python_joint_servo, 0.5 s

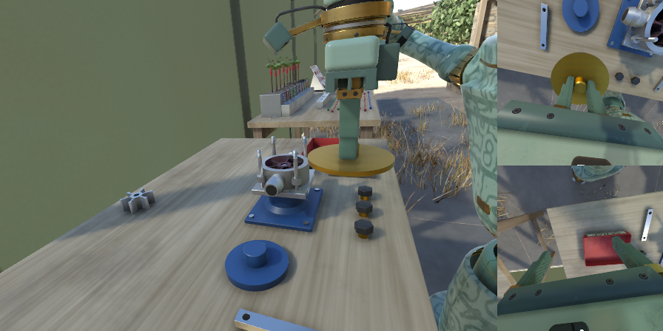R joints 146 58 -93 123 -103 130 -159, 399 -243 214, 0 0 -100, 0 100 0, 110. L joints 149 62 -109 101 -115 130 -13, 496 350 201, 1 0 -100, -9 -100 0, 23. Torso joints 166. Base. Camera 517 686 309, 30 -88 -36, -95 -28 -11
right.servo_j([2.551, 1.018, -1.623, 2.149, -1.795, 2.269, -2.768])
right.gripper.move(0.110)
left.servo_j([2.602, 1.074, -1.908, 1.763, -2.005, 2.271, -0.235])
left.gripper.move(0.023)
torso.move(0.166)
base.move(0.000, 0.000, 0.000)

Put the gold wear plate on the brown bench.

right.servo_j([2.552, 1.019, -1.623, 2.150, -1.795, 2.270, -2.768])
left.servo_j([2.335, 1.261, -1.914, 1.963, -2.052, 1.964, -0.052])
left.gripper.move(0.000)
